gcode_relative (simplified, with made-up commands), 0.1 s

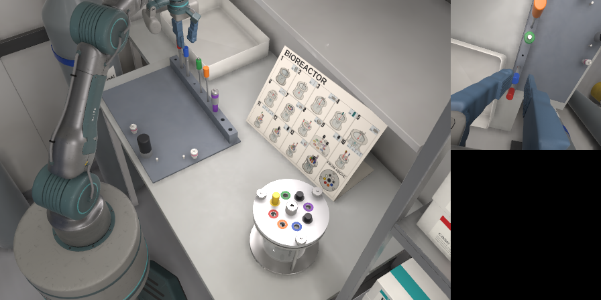R 663 120 231, -1 -1 -100, -92 39 0, 25. Base. Camera -248 -668 1223, 50 34 -80, 56 -83 0

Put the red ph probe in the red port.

G91 G1 X9.1 Y14.1 Z-4.3 A-0.3 B0.3 C-0.3 S24.5
